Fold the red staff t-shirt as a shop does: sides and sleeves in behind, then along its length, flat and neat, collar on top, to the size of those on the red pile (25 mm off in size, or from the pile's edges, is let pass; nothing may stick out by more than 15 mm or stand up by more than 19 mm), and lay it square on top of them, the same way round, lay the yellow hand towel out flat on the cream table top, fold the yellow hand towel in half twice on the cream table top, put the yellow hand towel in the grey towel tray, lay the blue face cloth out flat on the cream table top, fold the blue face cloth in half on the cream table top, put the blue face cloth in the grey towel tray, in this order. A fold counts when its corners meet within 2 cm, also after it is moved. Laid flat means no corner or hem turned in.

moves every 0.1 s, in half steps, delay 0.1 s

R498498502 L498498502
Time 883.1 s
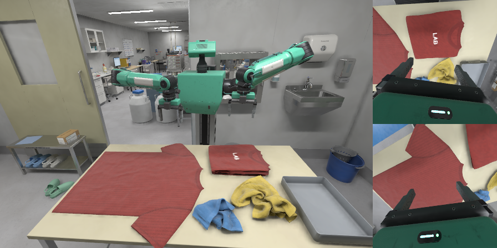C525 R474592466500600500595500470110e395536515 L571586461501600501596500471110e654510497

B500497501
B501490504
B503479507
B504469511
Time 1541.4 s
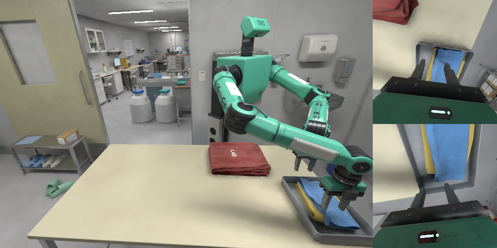C525 R629636355500600499600500491050e547556391 L634635408500600500600500490050e685571486

hold
hold
hold
R495496503500500500503 L502490501500498500503
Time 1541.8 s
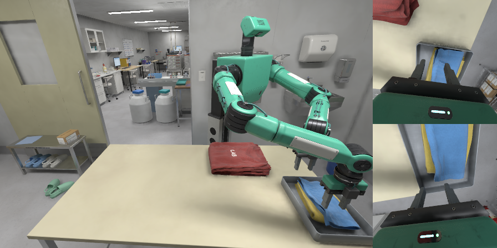C525 R629634355500600499600500491050e547555391 L634635409500600500600500490050e686569486

R488494505500500500508 L503480503500498500510
R479490509 L512468505
R471486512500500500508 L523458510500498500510
R463484513 L537452516
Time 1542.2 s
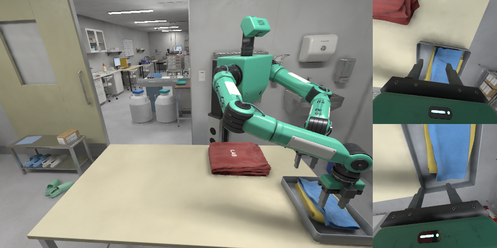C525 R627634356500600499600500491058e544555391 L635631408500600500600500491060e687568486

R460484513502500501507 L548452520502496501505
R461484514502498501500 L559458524502492501500
R465486513500498500504 L562466529500490500504
R470488511 L564472533500490500500e554484533
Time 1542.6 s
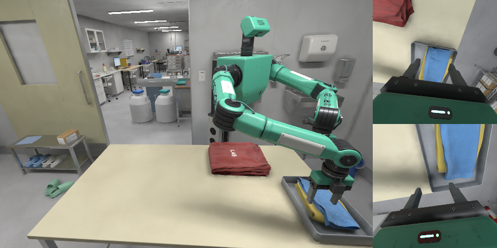C525 R618631358500600500600500492073e535553392 L645621412500600500600500495075e696564490

R474488509500500500504e480490501 L564476536500492500503
R478490507 L564480539500492500500
R479490509500500500503 L564484539500492500503
R479490509 L564486539500494500500
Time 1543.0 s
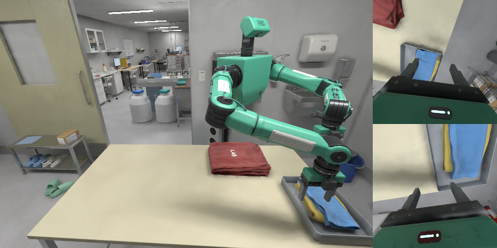C525 R612629360500600500600500492084e527550393 L661616420500600500600500503085e712561501

R481490507500500500503 L564486539500494500500
R484492507 L565488540501494498500
R484492507 L563490541501494498504
R485492505 L555492534500494500500e531490537
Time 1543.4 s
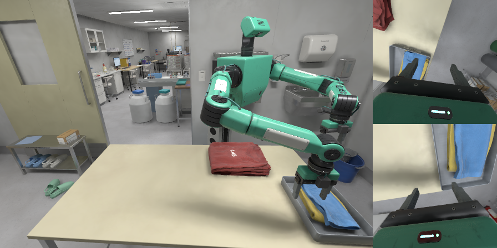C525 R608627361500600500600500492087e523550394 L675613429500600500600500507089e721560512

R488494505502498501503 L546494529
R492496506 L531494522500498500500
L520498514
R497498503 L508498507
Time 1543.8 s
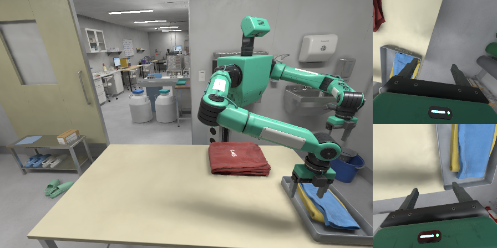C525 R606626361500600501600500493090e522549394 L684612434500600500600500510089e725559517

L502498504
hold
hold
R503496503
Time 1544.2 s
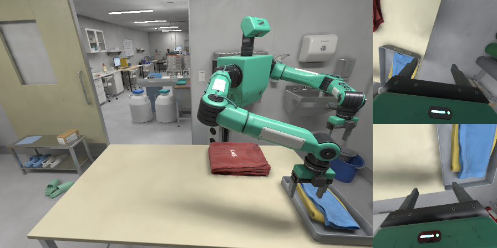C525 R605627361500600501600500493090e521549394 L685612434500600500600500510089e726559518

R507496504498500499494
R513498503
R517500504499500502490
R523502504
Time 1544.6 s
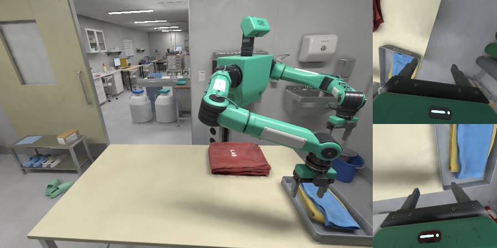C525 R607627361500600500600500493075e522549394 L685612434500600500600500510089e726559518

R529504504500500500489
R531506503
R536506504500500500488
R537508503
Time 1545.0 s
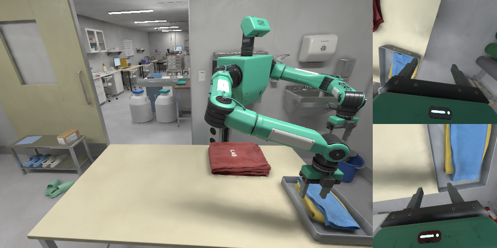C525 R615628362499600500600501493052e530551392 L685612434500600500600500510089e726559518

R536510504498500499486
R536512504
R533514505498500499485
R533518505
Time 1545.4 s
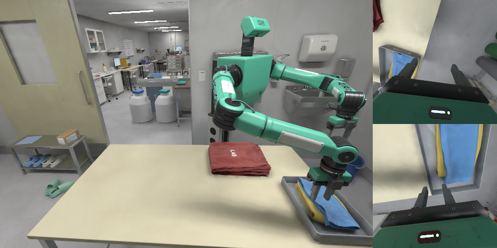C525 R623632362500600500600500493023e537553391 L685612434500600500600500510089e726559518

R530520505500500500485
R529522506
R525524505500500500495
R520528507
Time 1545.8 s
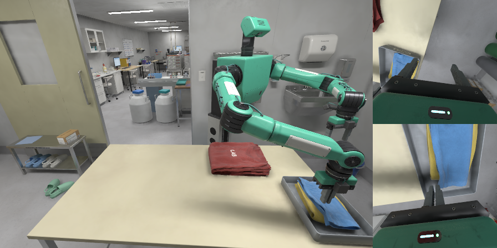C525 R629637362500600500600500493000e544556391 L685612434500600500600500510089e726559518

R518532507
R512532508
R509532505
R505534504
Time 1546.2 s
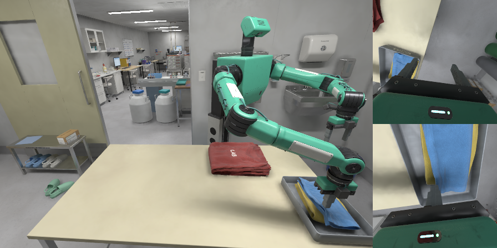C525 R632644363500600500600500493000e548559392 L685612434500600500600500510089e726559518

R499536504
R497532503
R496528505
R495522503
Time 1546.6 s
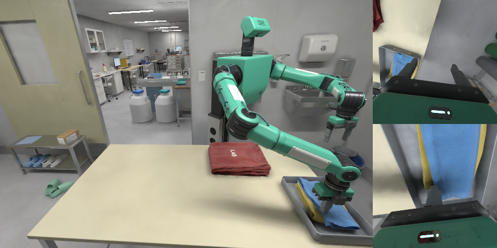C525 R632652363500600500600500493000e550563393 L685612434500600500600500510089e726559518

R496516502
R497510503
R499506504
hold
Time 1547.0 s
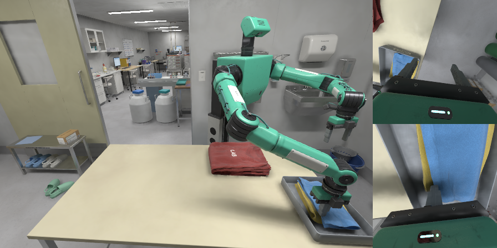C525 R631655363500600500600500493000e550565393 L685612434500600500600500510089e726559518

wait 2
R499498502
R499500502
R500502503
R500502503
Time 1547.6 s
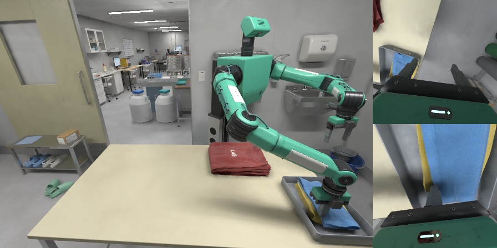C525 R631656363500600500600500493000e550566393 L685612434500600500600500510089e726559518

hold
R500500503
hold
R499500502
R499500502
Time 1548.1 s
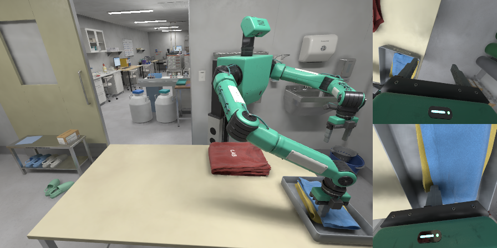C525 R631657363500600500600500493000e550566394 L685612434500600500600500510089e726559518

R500500503
R500500503
hold
R500500503
R500502503
hold
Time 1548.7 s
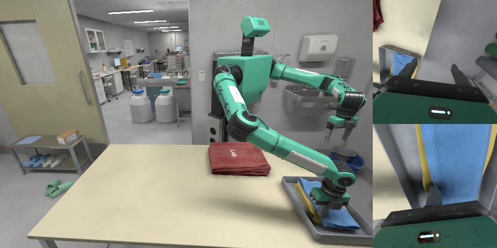C525 R631657363500600500600500493000e551566394 L685612434500600500600500510089e726559518

hold
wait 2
R500492503
R499482502
R499470502
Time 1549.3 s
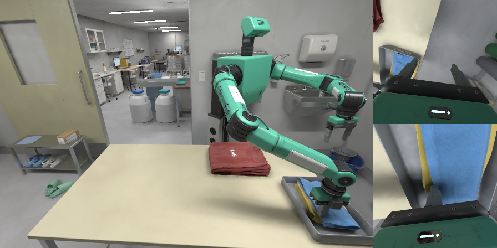C525 R631656363500600500600500493000e550566393 L685612434500600500600500510089e726559518

R499462502498500499510
R500458503
R499456502500500500527
R494458500
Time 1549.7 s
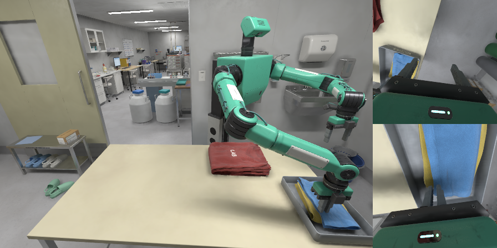C525 R631649363501600499600499493020e548563393 L685612434500600500600500510089e726559518

R490460499499500502516
R489460501
R487462500500500500507
R489470501
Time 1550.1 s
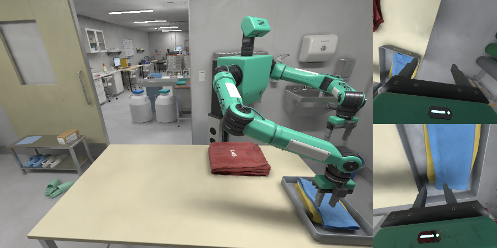C525 R628639362500600499600500493050e544558392 L685612434500600500600500510089e726559518

R492478501
R497486500
hold
R500498503
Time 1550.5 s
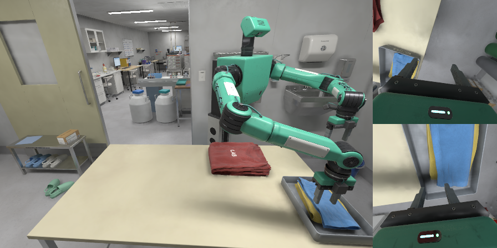C525 R627636362500600499600500493050e542556391 L685612434500600500600500510089e726559518

hold
R497498503500500500508
R483492504
R466486505500500500512
R452480506
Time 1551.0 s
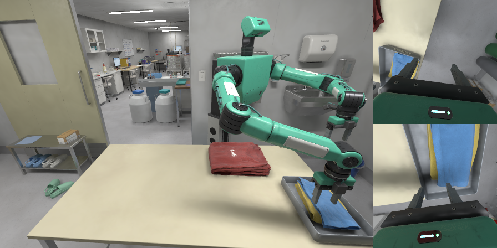C525 R626636362500600500600500493058e541556392 L685612434500600500600500510089e726559518

R444476507500500500512
R441476507
R441478507502502501508
R449480507
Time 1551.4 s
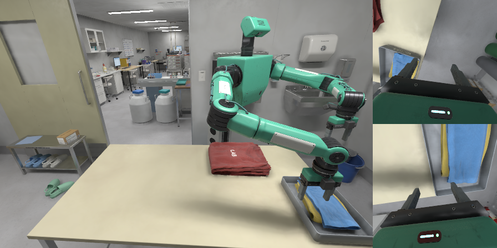C525 R614632363500600499600500493082e529553393 L685612434500600500600500510089e726559518

R461482506
R478488505
hold
hold
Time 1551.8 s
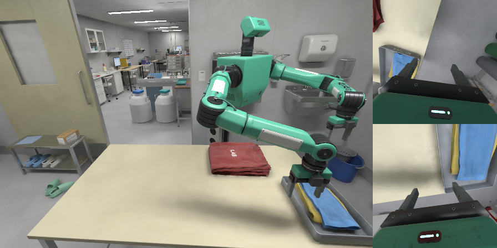C525 R605629364500600500600500492090e521551394 L685612434500600500600500510089e726559518

hold
hold
R493494508
R485488514500500500503
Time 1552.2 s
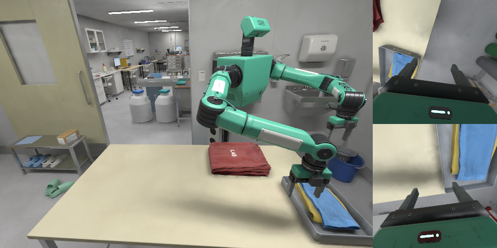C525 R605629364500600500600500492090e521551394 L685612434500600500600500510089e726559518

R473478522
R463470531500498500504
R455466537
R451464539500500500503
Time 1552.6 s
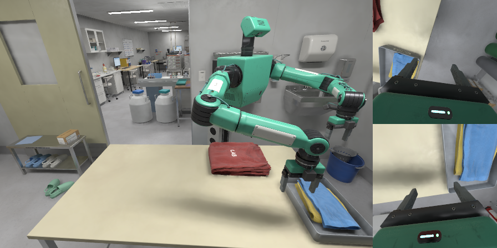C525 R599624369500600500600500493097e511548397 L685612434500600500600500510089e726559518

R450464539
R452464541500500500503
R452464541
R450464539500500500503
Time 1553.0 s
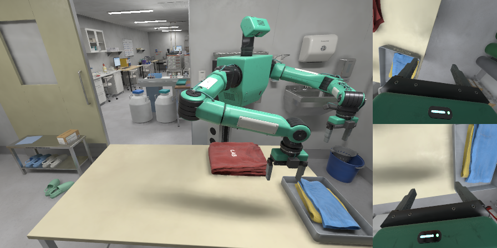C525 R589618376500600500600500493103e501546402 L685612434500600500600500510089e726559518

R449464541
R451464542502500501503
R455466537
R459468533
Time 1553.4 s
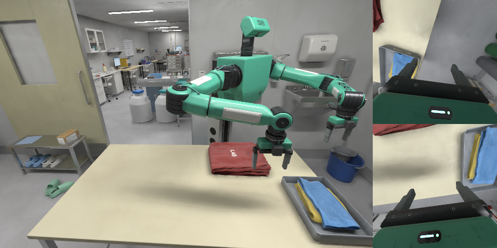C525 R577609386500600500600500493109e487542411 L685612434500600500600500510089e726559518

R471476525
R483486517
hold
R499496504
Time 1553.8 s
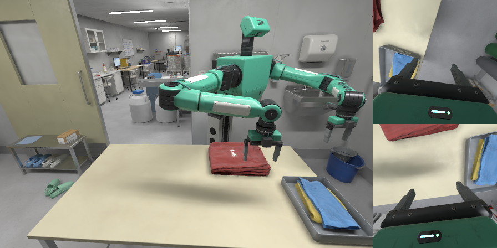C525 R571605390500600500600500493109e482540414 L685612434500600500600500510089e726559518

hold
hold
hold
hold
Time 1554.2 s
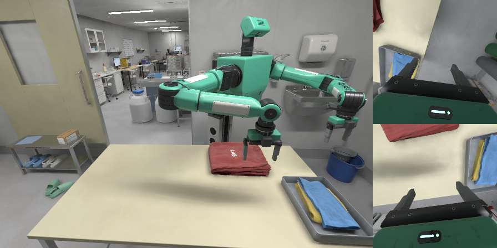C525 R571605390500600500600500493109e482540415 L685612434500600500600500510089e726559518

hold
hold
hold
hold
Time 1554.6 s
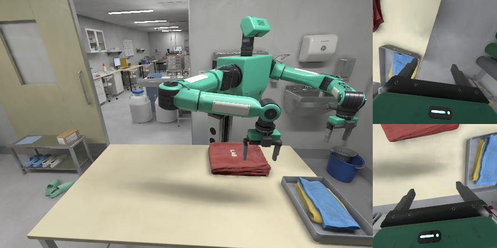C525 R571605390500600500600500493109e482540415 L685612434500600500600500510089e726559518

done
